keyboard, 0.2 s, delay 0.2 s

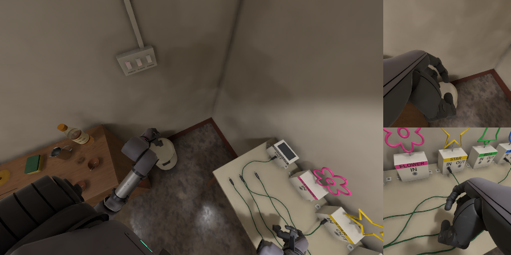R 363 693 -110, -8 89 44, 96 19 -21, 10, tips 16 29 108, 22 64 110, 5 43 74, -11 40 66, -27 38 60. L -162 693 268, 45 89 6, 49 -20 -85, 10, tips 15 -29 108, 22 -64 109, 5 -44 74, -11 -40 66, -27 -37 59. Base. Head 36 64. Camera 832, 0 90 44, 100 0 0

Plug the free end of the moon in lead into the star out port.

L> x1 B 8 28 2.5
